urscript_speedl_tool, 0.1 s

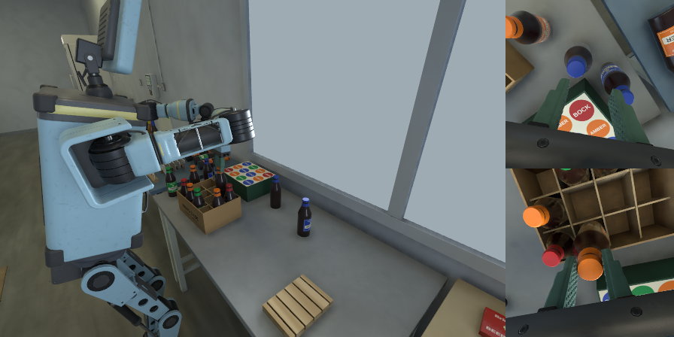R -166 452 985, -7 100 -6, -61 1 79, 28. L -270 449 1276, -9 100 2, 21 -1 98, 47. Base. Camera 1444, -1 42 91, 100 3 0

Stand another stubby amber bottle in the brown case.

speedl(in_tool([-0.015, -0.003, 0.150, 0.00, 0.00, 0.00]), a=5) # right
rq_move(254) # right
speedl(in_tool([0.000, 0.000, 0.000, 0.00, 0.00, 0.00]), a=5) # left
rq_move(146) # left
set_base([0.000, 0.000, 0.00])
